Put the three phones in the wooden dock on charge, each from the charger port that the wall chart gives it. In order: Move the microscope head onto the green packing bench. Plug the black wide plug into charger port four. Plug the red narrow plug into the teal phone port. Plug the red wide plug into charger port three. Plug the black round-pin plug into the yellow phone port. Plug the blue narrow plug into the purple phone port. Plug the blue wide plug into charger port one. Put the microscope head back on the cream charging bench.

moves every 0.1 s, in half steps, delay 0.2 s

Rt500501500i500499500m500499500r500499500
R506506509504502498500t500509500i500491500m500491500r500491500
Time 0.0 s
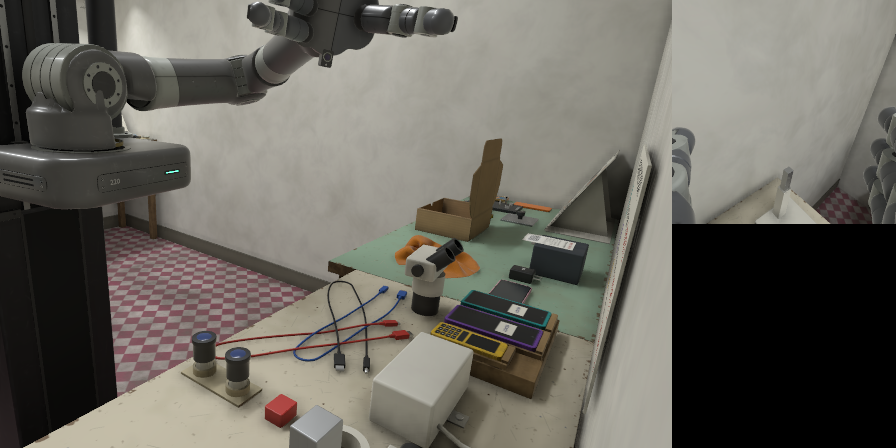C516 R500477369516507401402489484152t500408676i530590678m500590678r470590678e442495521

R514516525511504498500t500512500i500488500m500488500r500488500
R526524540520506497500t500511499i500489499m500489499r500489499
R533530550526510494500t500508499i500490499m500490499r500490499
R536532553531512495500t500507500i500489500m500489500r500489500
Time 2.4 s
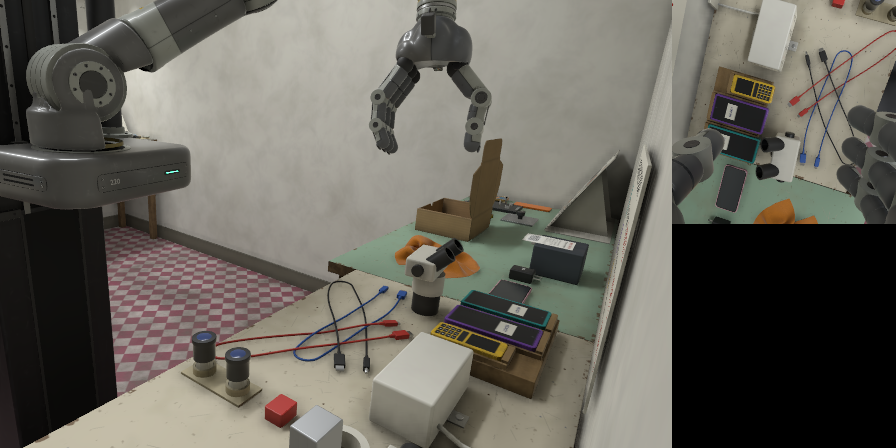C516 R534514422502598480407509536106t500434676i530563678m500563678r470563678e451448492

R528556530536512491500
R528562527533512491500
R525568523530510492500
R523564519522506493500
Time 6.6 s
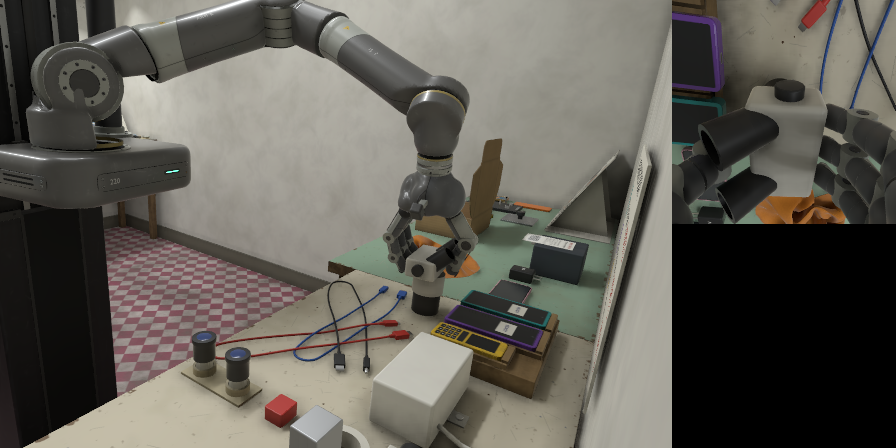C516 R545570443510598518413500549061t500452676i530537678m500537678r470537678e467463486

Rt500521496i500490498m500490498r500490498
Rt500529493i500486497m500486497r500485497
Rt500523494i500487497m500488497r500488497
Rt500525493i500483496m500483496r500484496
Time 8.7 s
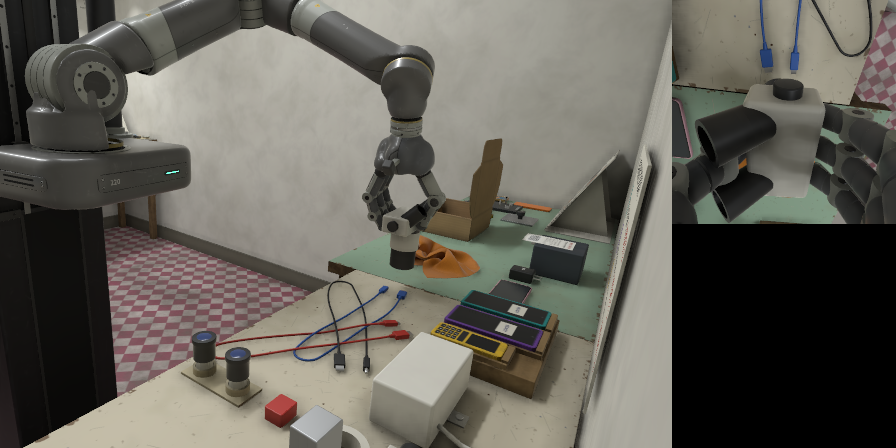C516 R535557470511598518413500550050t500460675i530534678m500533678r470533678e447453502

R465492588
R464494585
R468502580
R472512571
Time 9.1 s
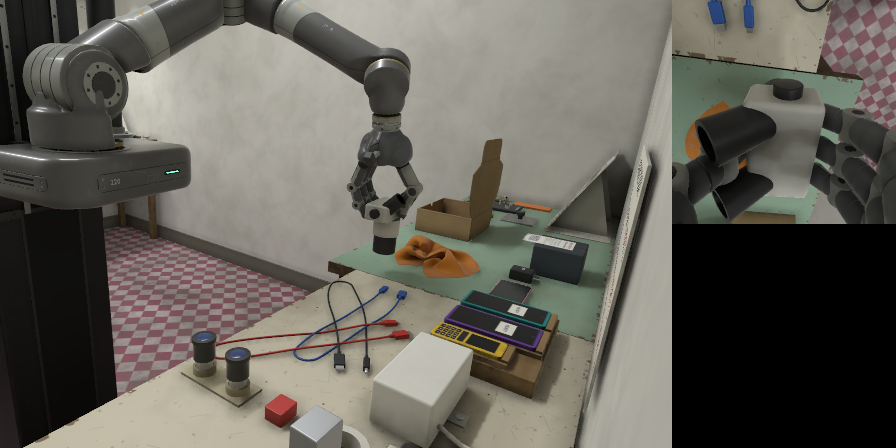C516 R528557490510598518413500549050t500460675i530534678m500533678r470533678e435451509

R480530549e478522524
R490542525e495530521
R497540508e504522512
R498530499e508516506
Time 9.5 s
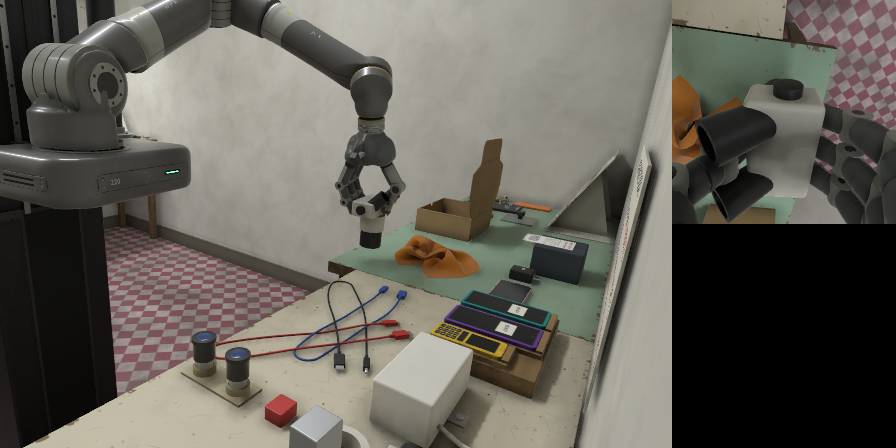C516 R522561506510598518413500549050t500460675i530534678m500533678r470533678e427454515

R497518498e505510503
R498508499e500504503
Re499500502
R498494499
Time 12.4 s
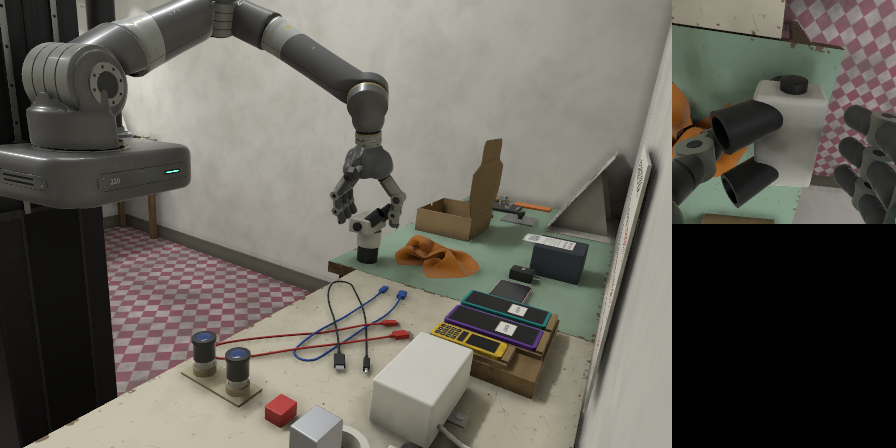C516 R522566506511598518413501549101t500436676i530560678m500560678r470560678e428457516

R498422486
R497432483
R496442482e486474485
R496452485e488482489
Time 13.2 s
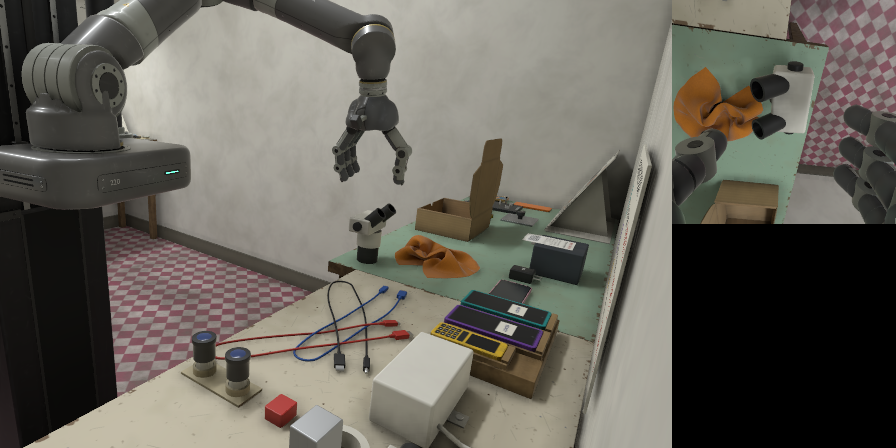C516 R521539501511598518413500549100t500437676i530560678m500561678r470560678e422443509

hold
R500498500i500501500r500501500
Rt500496501i500510500m500505501r500509500
Rt500490503i500526498m500514502r500528498
Rt500476501i500547490m500523501r500543492
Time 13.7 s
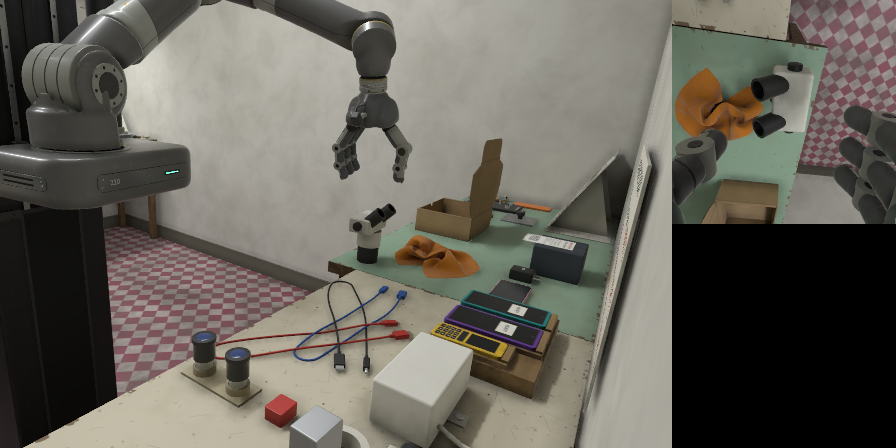C516 R521539501510598518413500549100t500437676i530560678m500561678r470561678e422442509

Rt500476500i500545486m500524499r500552480
Rt500484499i500532486r500535483
Rt500492499i500517489r500521487
Rt500495499i500512490r500509493
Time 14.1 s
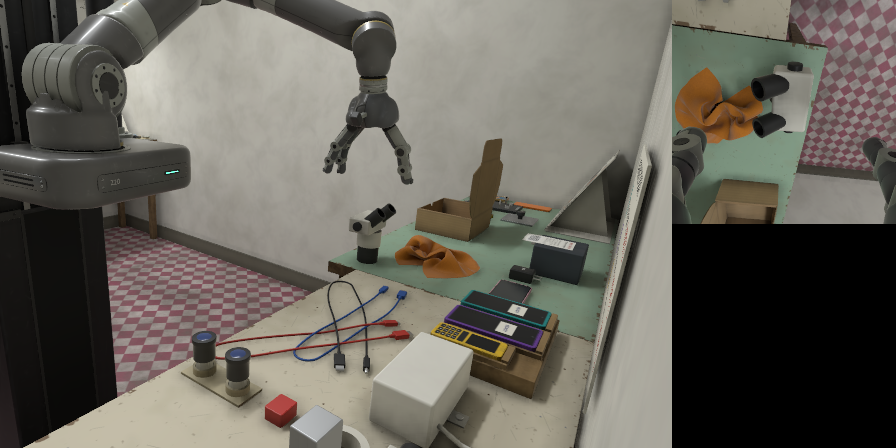C516 R521539501510598518413500549149t500414678i530609669m500587679r470611667e422442509

Rt500496499
R501498496500502500500t500502499m500496500
R497492480500508500500t500511499m500488500
R494484464499516502500m500488500
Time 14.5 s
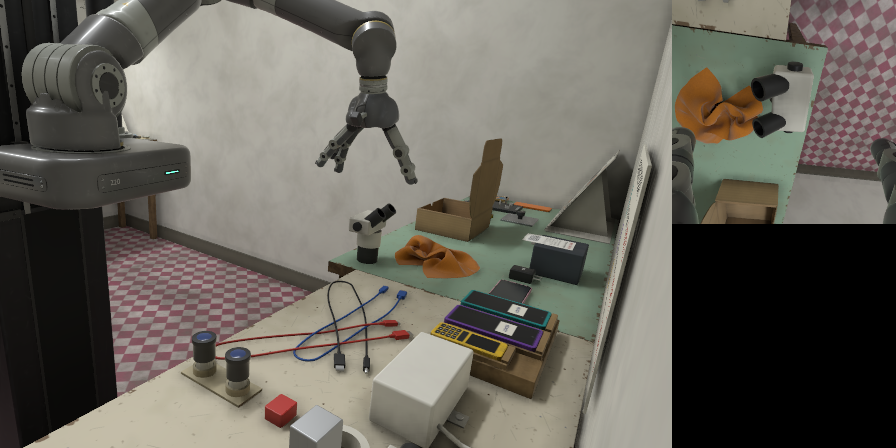C516 R521539501510598518413500549152t500408676i530624658m500590678r470624657e422442509

R490478449499526502500t500509499m500489500
R489476439499532502500t500508499m500489499
R489478439499534502500t500508500m500489500
R491480440497536500500t500507500m500489500
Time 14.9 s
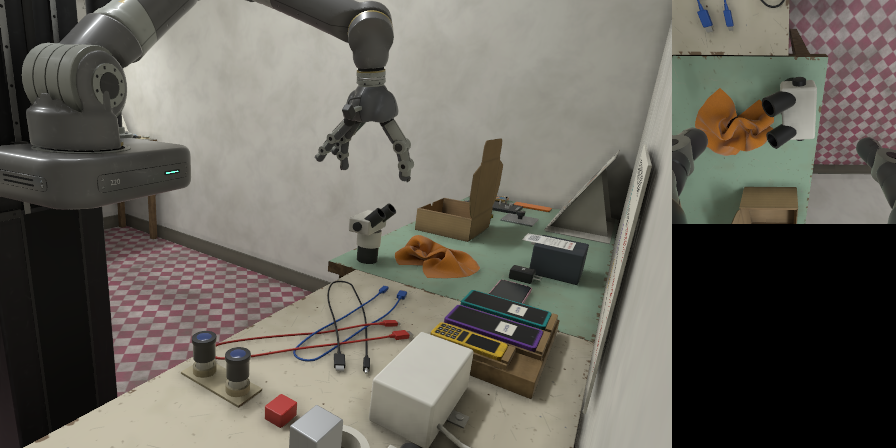C516 R520535492512598516422500562132t500420676i530625657m500576678r470625657e420440507

R490484444497536500500t500507500m500488500e492500504
R491486447499536502500t500507500m500488500
R491490447499536502500t500508500m500488500
R493492448499534502500t500508500m500488500
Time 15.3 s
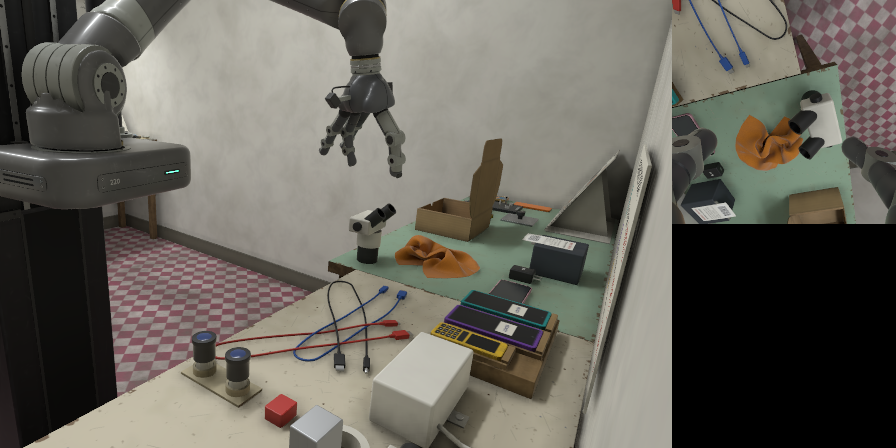C516 R517531479516598511442500581109t500429676i530625656m500561678r470625657e418438506

R491492450499534502500t500509499m500488496
R491494450498536503500t500509500m500488491
R491496450498536503500t500510500m500487484
R493496451499534502500t500510500m500488486
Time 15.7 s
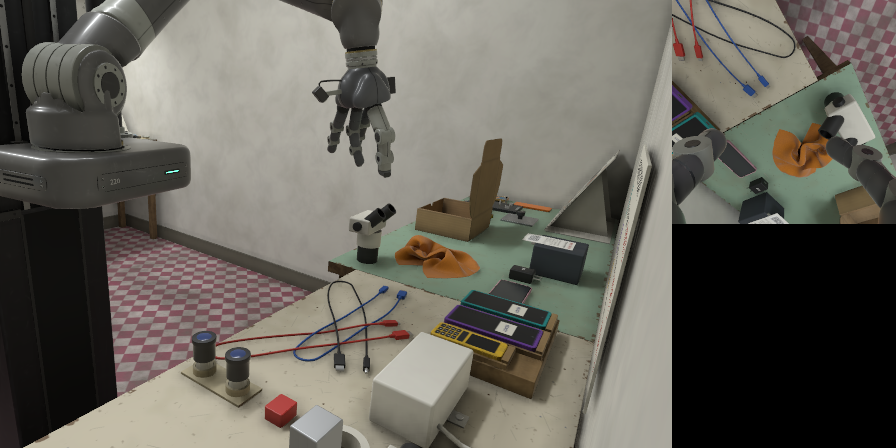C516 R516529467517598507466500594085t500437676i530625656m500546676r470625657e418437506

R493496451499534502500t500510500m500489491
R493500448499536502500t500510495m500490496
R491500447499536502500t500512489m500490499
R491500447499536502500t500512486m500489500
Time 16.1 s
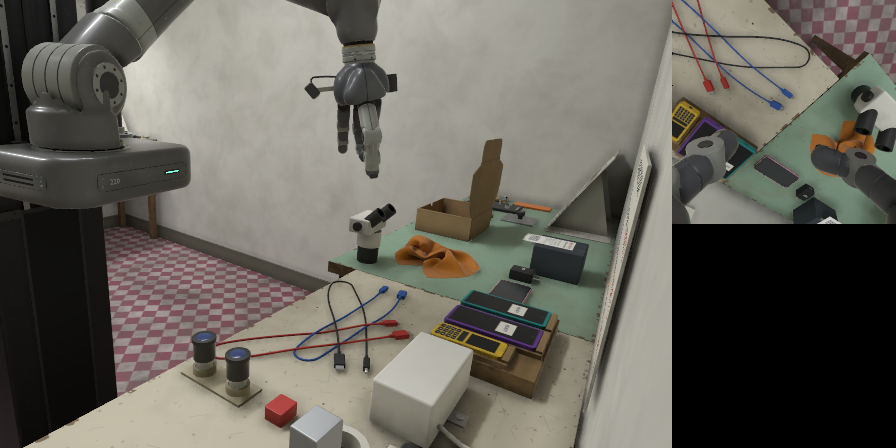C516 R514528456516599501493500600059t500448676i530625656m500531661r470625657e420438506

R492500445499536502500t500513486m500495500
R493500444499534502500t500510491m500495500e526512498
R491500440499534502500t500508495e528512495
R489500439502534501500t500506499e529506491
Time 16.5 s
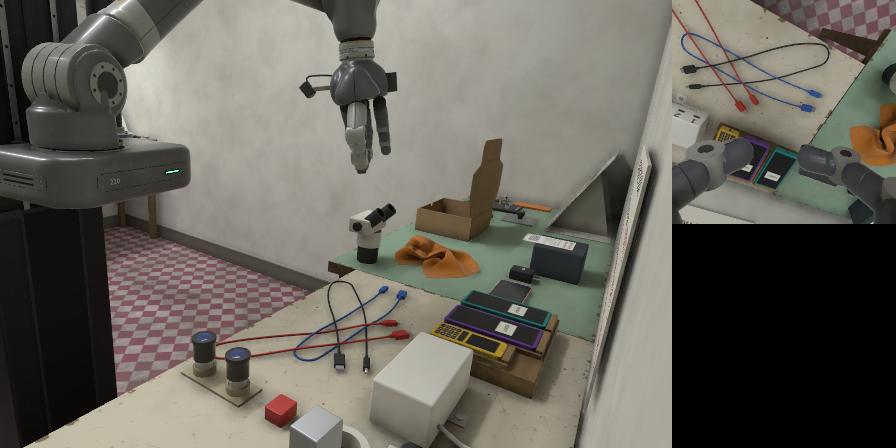C516 R512528444515599497522500598033t500464661i530625656m500521660r470625657e424439505

R489500439502534501500t500505500e531504488
R491500440499530502500t500508501
R493500448499522502500t500506500
R493498461499516502500t500505500
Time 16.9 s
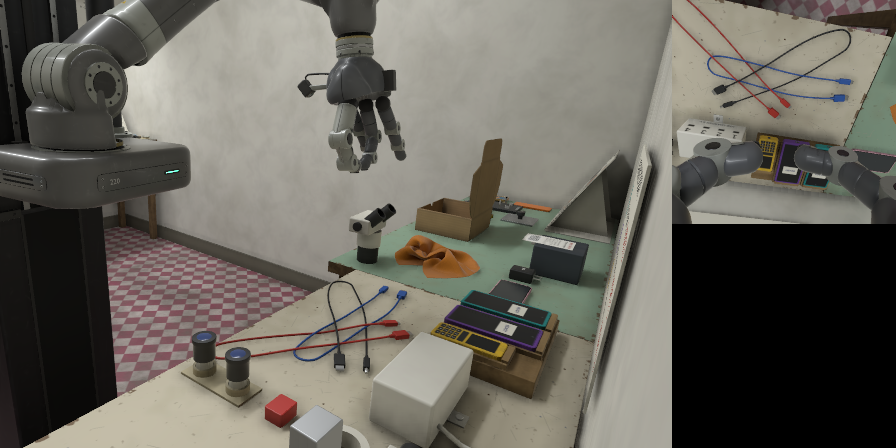C516 R509528430513599494546499589023t500472658i530625656m500518660r470625657e431441503

R496498478500508500500t500505500
Rt500501499i500498502m500496498r500498502
Rt500502500i500500501m500499500r500500501
Rt500502499i500499501m500497499r500499501
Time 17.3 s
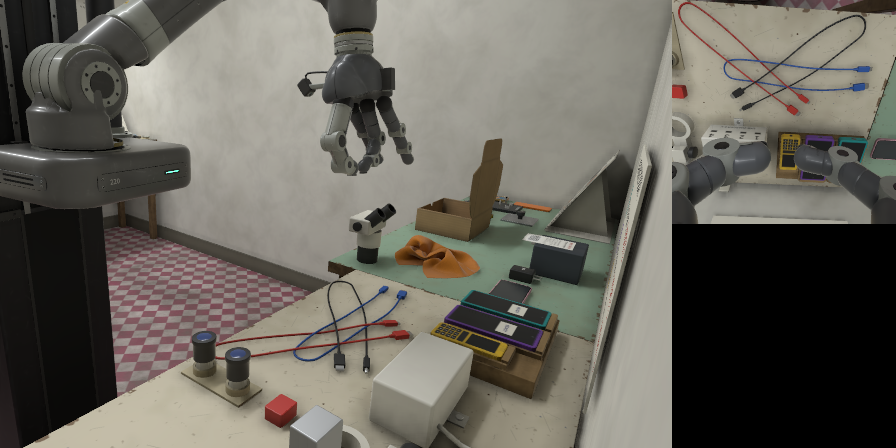C516 R508528423512599493555500583017t500478658i530625657m500518660r470625657e435441500

R501504498497498500500t500502500i500500499m500502501r500500499
R499518492494486501500
R497534483493470503500r500504497
R498542479490458503500i500503497r500503497
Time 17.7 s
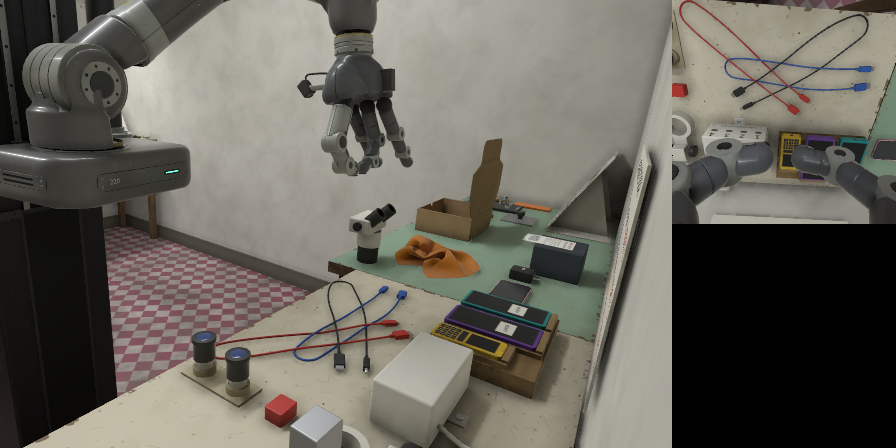C516 R508529423512599492553501585014t500479658i530621660m500517660r470621660e435441501

R496544478488452504500i500503497r500504496
R495542479487450505500i500503497
R497538480487450505500i500503497r500501499
R498538482487452508500i500503497
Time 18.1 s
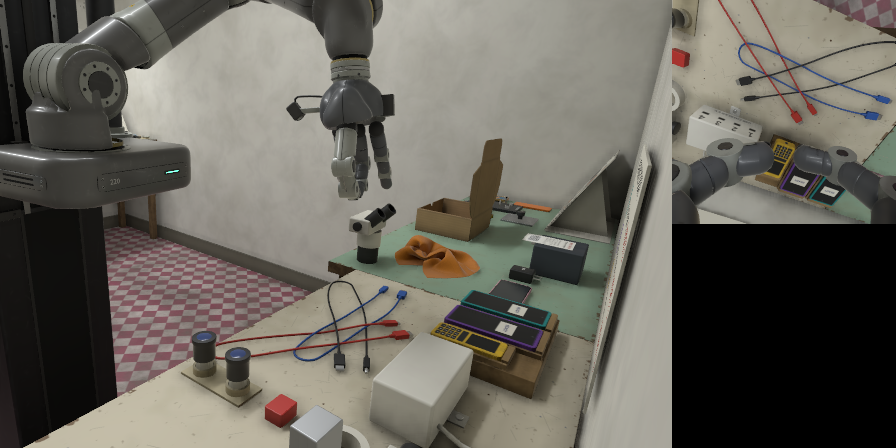C516 R507538418512599488522509597015t500480658i530619662m500518660r470624657e439444501

R497536483487452508500i500503497
R499534484487450508500e513526509
R497534483486452510500i500505496e515528510
R497534483486452512500e515524506
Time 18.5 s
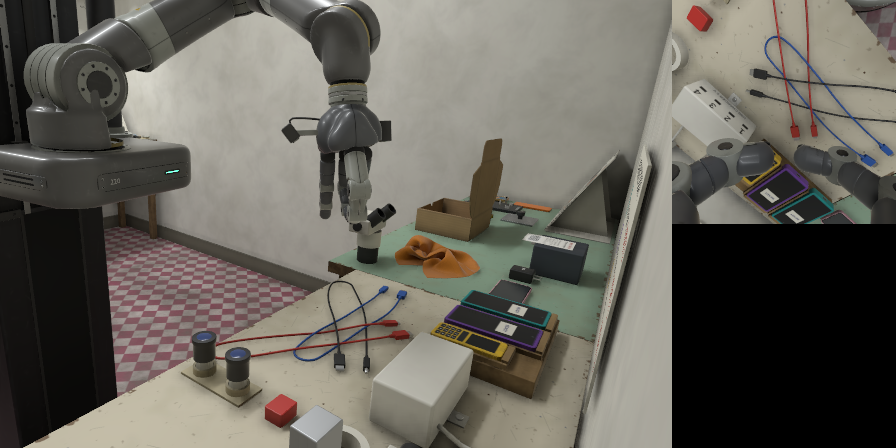C516 R507547414511598483483519597015t500480658i530616664m500518660r470624657e443448501

R499532484488452514500
R497534483488452514500i500505496
R497532483488452516500i500505496
R497532483488452516500
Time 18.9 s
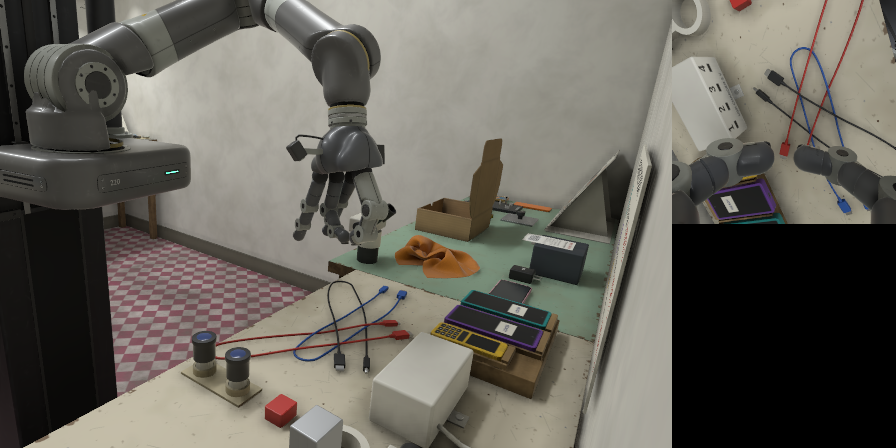C516 R506554410509597477447524581015t500480658i530620661m500518660r470624657e446454502

R499534484490454517500
R499536484490454517500i500502498
R500536483492454519500e522532501
R498536482492454521500
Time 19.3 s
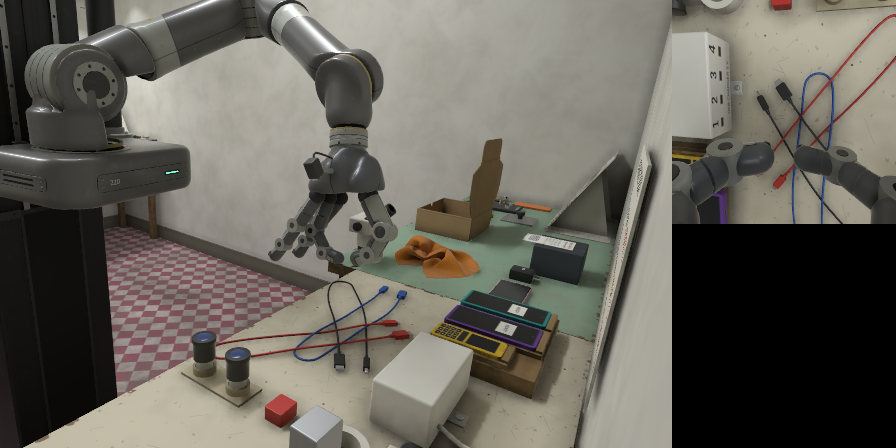C516 R505562406505596472418520554015t500480658i530623659m500518660r470624657e451459502

R498540482492454521500
R498544482495454521500i500503497
R498548482497456522500
R499550480497466518500
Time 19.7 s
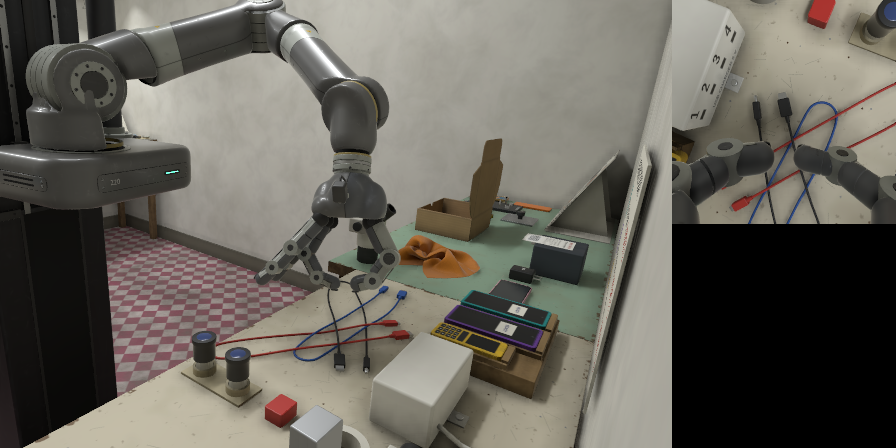C516 R505571402500595468402507520015t500480658i530623659m500518660r470624657e456466501

R500548483497478510500
R499540487498490506500
R500530490
R501516496
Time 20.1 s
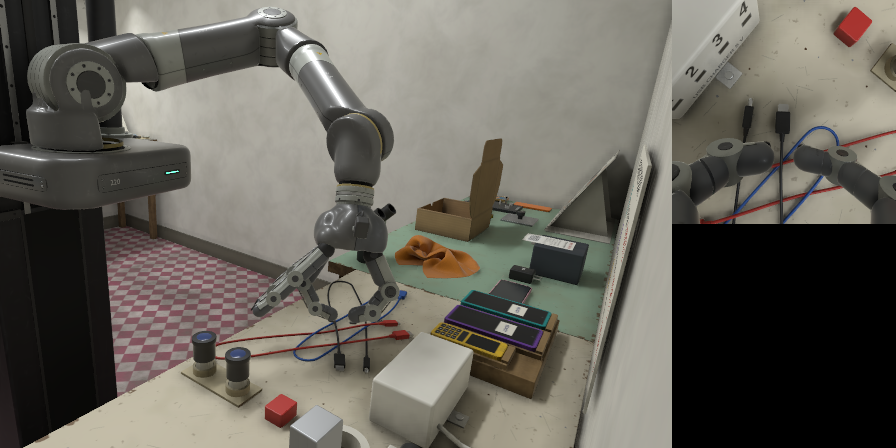C516 R505582398496594466400494497015t500480658i530622659m500518660r470624657e462472498

hold
hold
hold
hold
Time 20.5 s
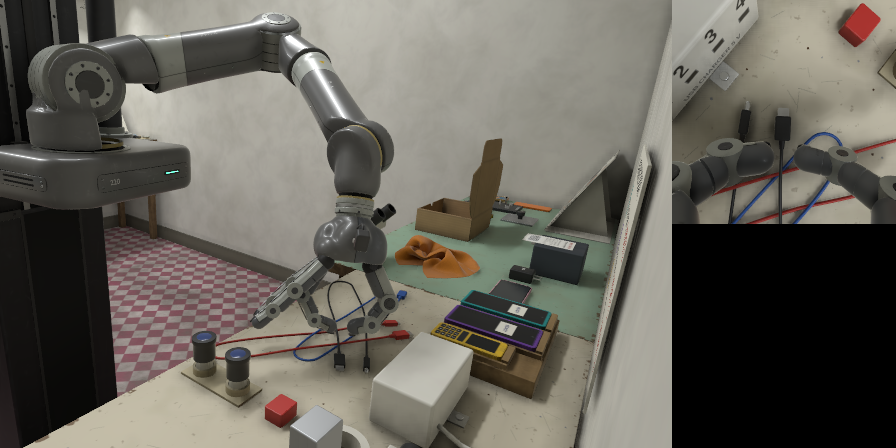C516 R505585397496594465400494497015t500480658i530622659m500518660r470624657e464475497

R498512496501500498500
R497524493
R500530490
R500530493e512522494
R497524493e510522497
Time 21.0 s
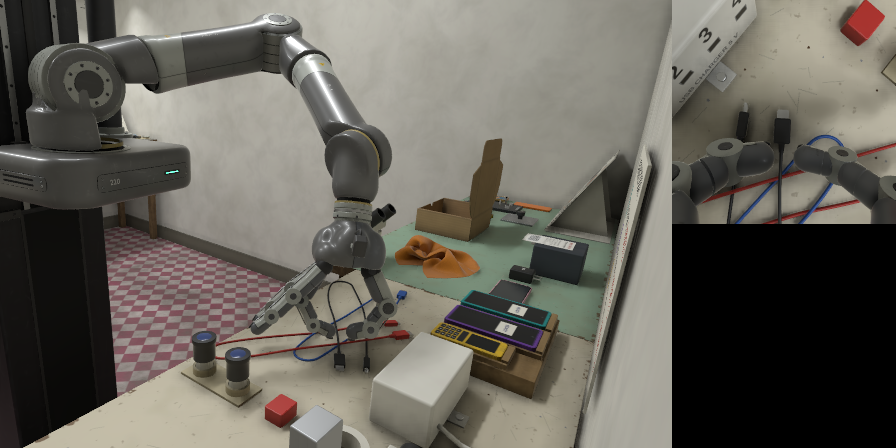C516 R504588396496594466400495497015t500480658i530622659m500518660r470624657e465476496

R497518493e507512497
hold
R500502500
hold
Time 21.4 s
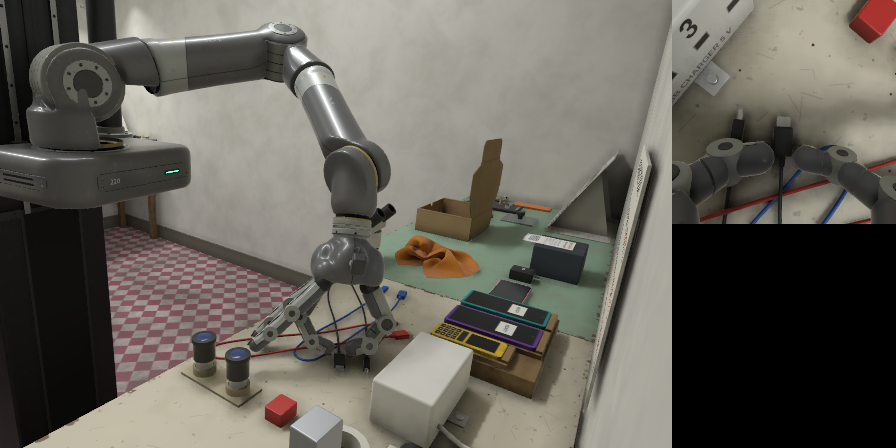C516 R504593395496594466400495497015t500480658i530622659m500518660r470624657e467480495

hold
Rt500504500i500502498m500496500
Rt500505500m500495500
Rm500495500
Rt500504500m500499500
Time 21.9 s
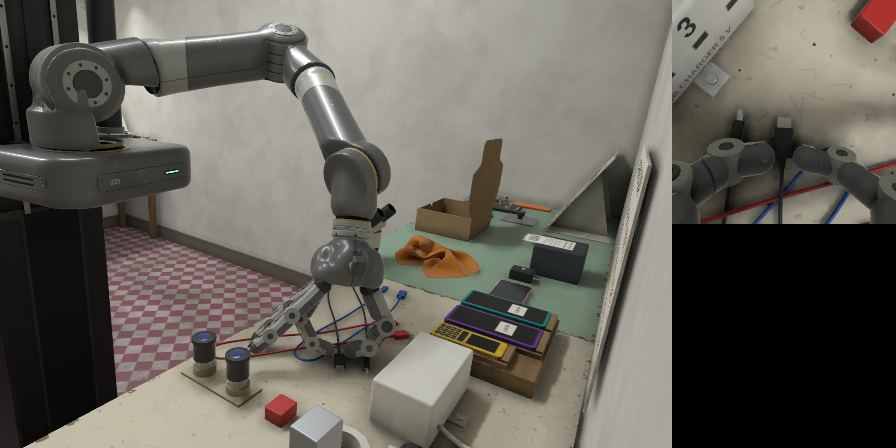C516 R504593395496594466400495497012t500481658i530622660m500517660r470624657e467480495

Rt500504497i500502498m500491495r500497503
Rt500510493i500498501m500481488r500493506
Rt500515490i500494504m500474482r500493506
Rt500515490i500493506r500492506
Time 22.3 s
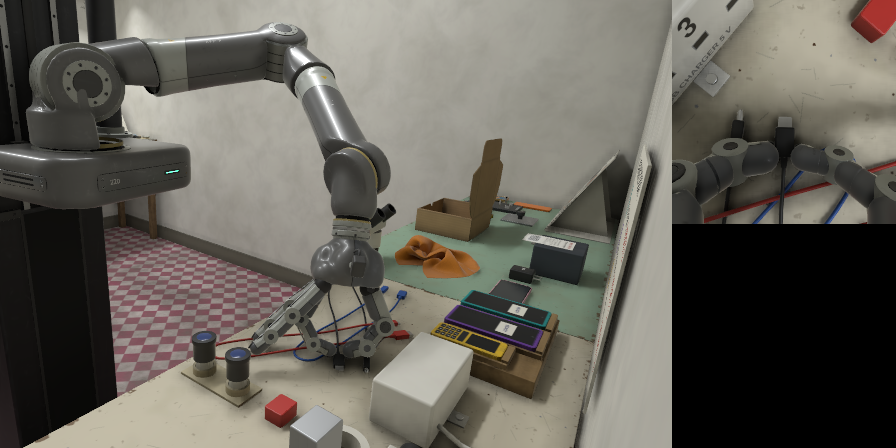C516 R504593395496594466400495497009t500483658i530621661m500516661r470623658e467480495

Rt500517489i500495504m500473482r500492506
Ri500497502r500492506
Ri500497502r500492505
Rm500474483r500492505
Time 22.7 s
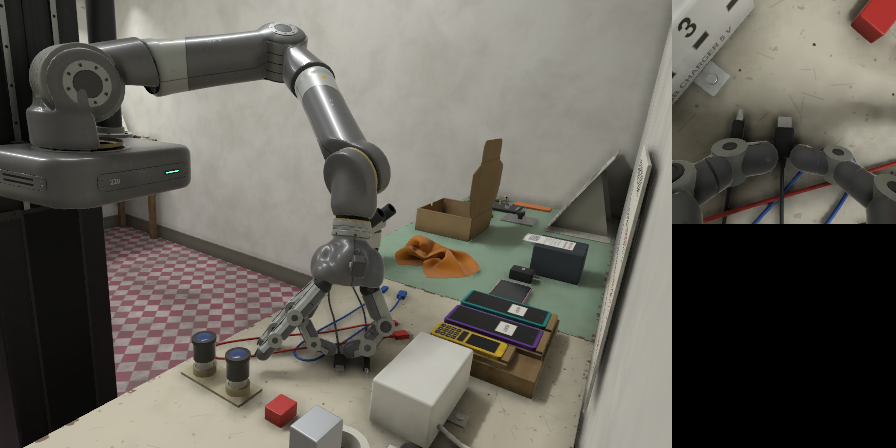C516 R504593395496594466400495497009t500483659i530612668m500515660r470614665e467480495

Ri500498501r500492505
Ri500505496r500507495
Ri500510493r500514489
Ri500512491
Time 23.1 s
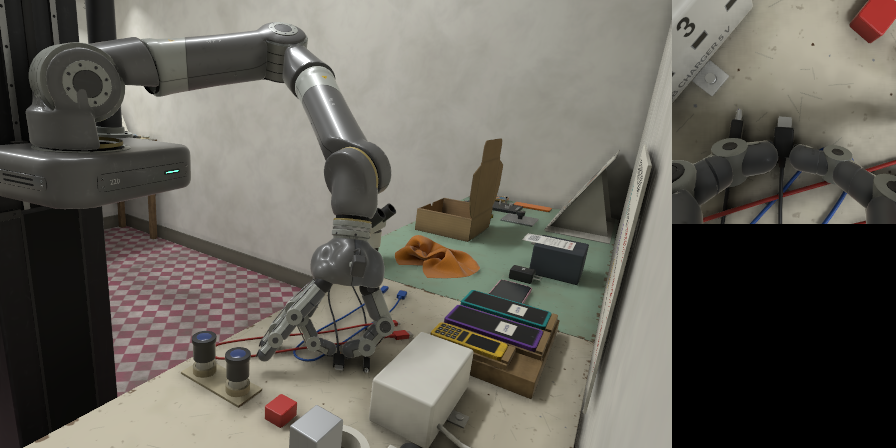C516 R504593395496594466400494497009t500483659i530608670m500515660r470610668e467480495

Ri500511491r500513488
Ri500509492r500506494
Ri500507494r500502498
Rr500499501
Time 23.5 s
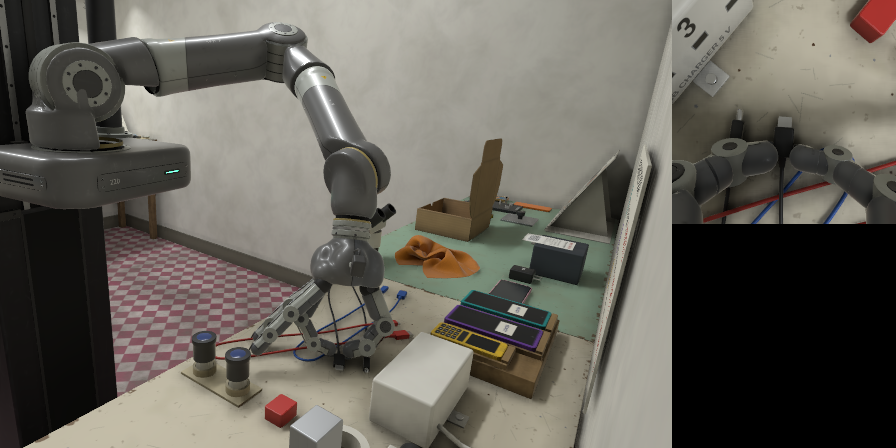C516 R504593395496594466400495497009t500483659i530621660m500515660r470626655e467480495

hold
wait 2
R500482500
R500460500500496500500
R498450499498484499500
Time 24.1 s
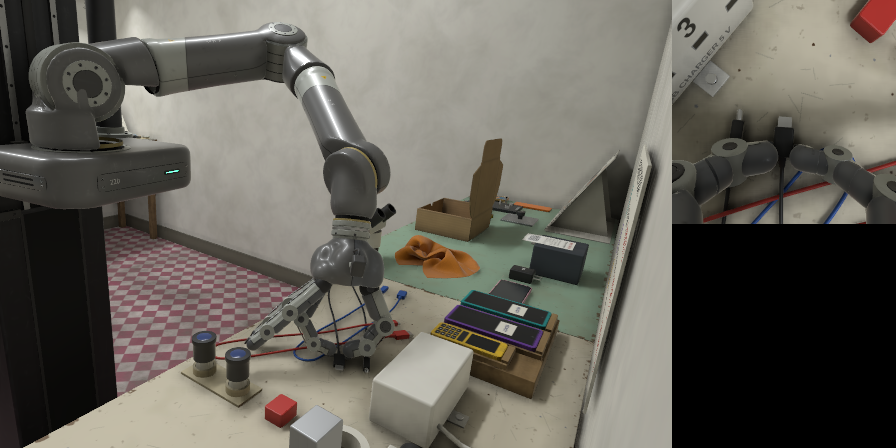C516 R504593395496594466400495497009t500483659i530627655m500515660r470626655e467480495

R498448499500472497500
R497454498500466497500
R496458492500464497500
R495466487500464497500e488458489
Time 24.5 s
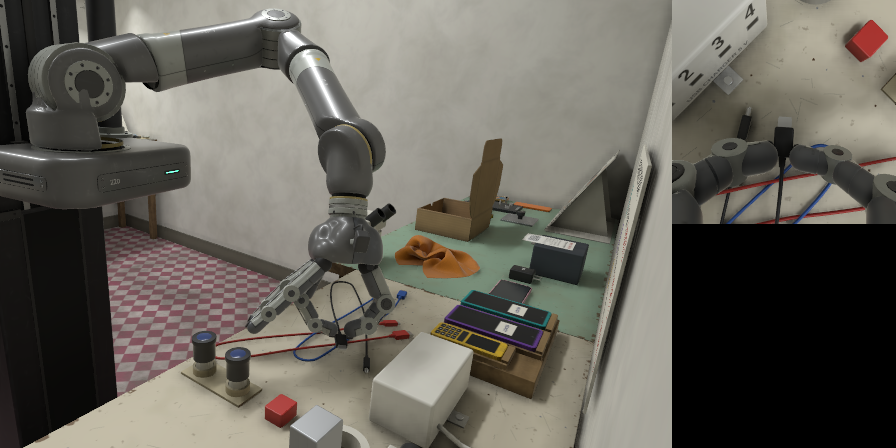C516 R504583395502594465401496485009t500483659i530627655m500515660r470626655e463472496

R495472479500464497500e494462481
R492480473500466497500e503464468
R490490466500466497500e512468459
R489496463502464497500e519474452
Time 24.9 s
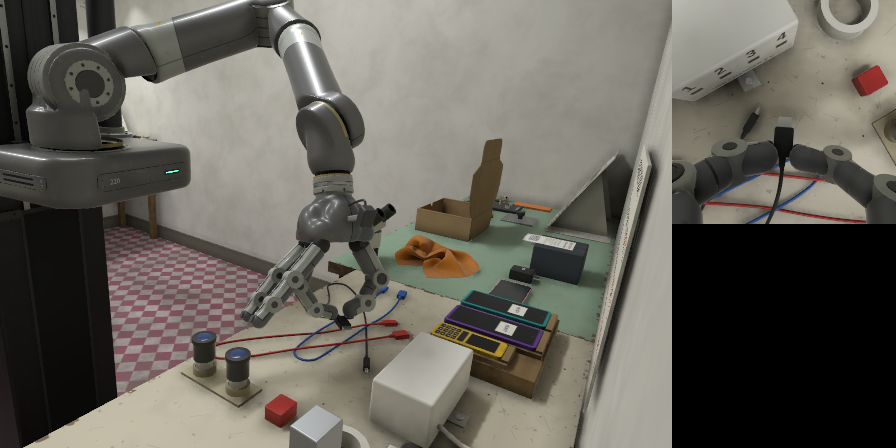C516 R504575392513593467409498458009t500483659i530627655m500515660r470626655e460462494

R489500463502464497500
R488506462501464496500
R492512463501466496500
R498528469501468498500
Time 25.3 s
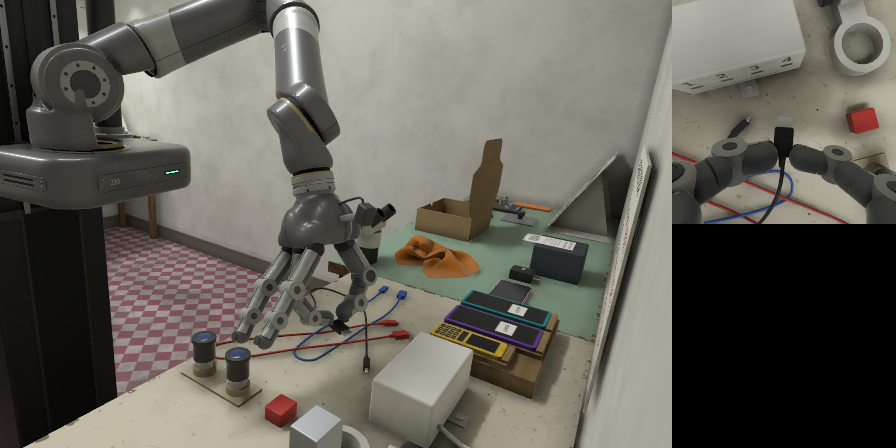C516 R501574384524593473424500435009t500483659i530626655m500515660r470626655e464456483

R503544478501470498500
R509548484501482498500
R514542488
R517526490
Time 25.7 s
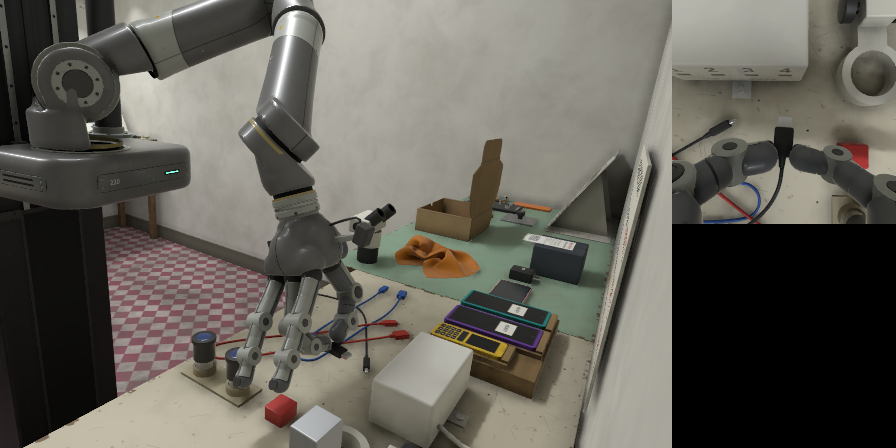C516 R501580378531593480443502418009t500483659i530626655m500515660r470626655e472460472

R518510488
R512502494
hold
R500500500498500499500
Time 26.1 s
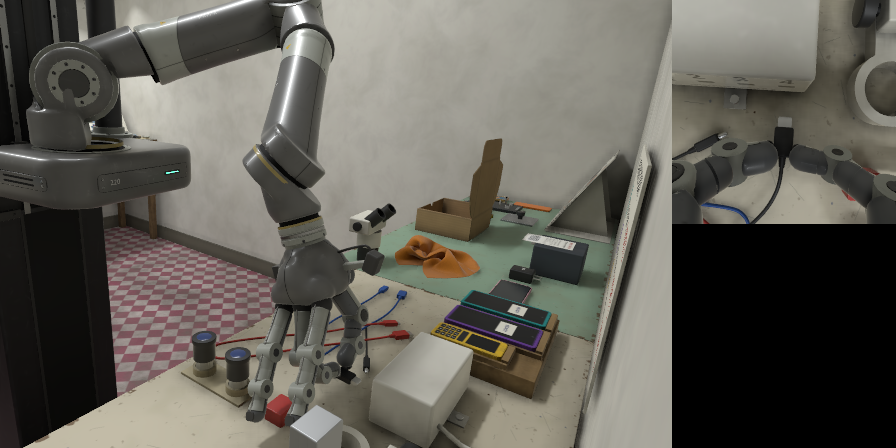C516 R505587375532593482445502416009t500483659i530626655m500515660r470626655e476465468

hold
hold
R505498496500496500500
R511498491500494500500
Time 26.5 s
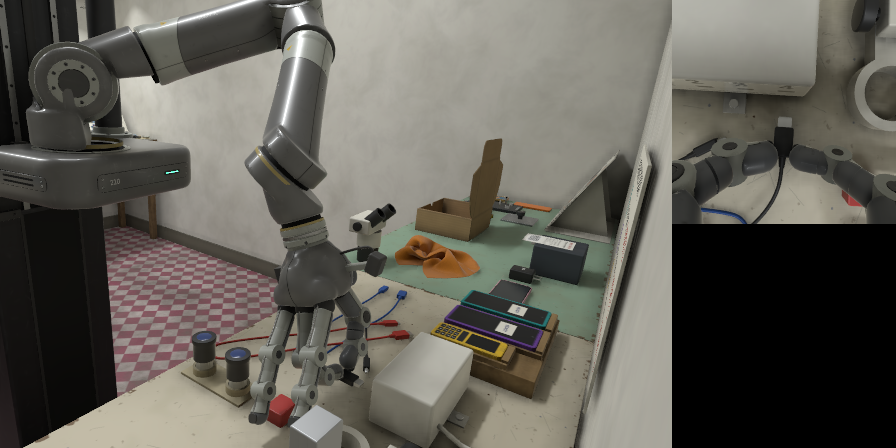C516 R505587375532593481445502416009t500483659i530626655m500515660r470626655e476465468

R513500489
R514500490
R513500492
R509500494
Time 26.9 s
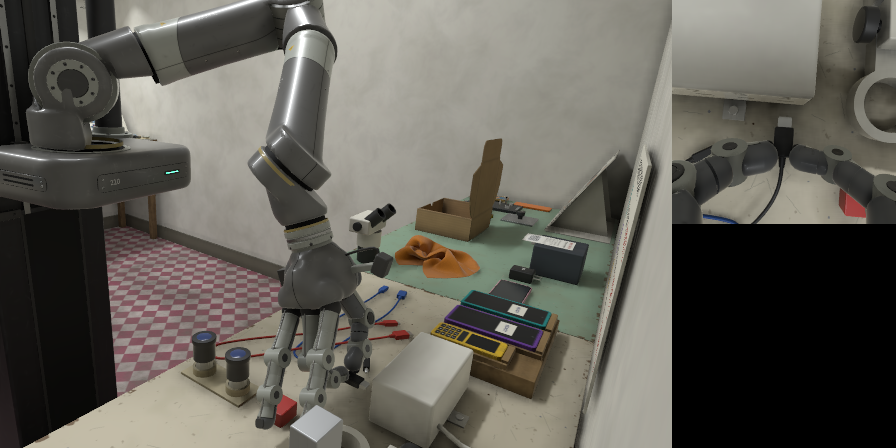C516 R507587373533593482447502415009t500483659i530626655m500515660r470626655e477466466

R506500495
R506500495
R508500496
R508500496
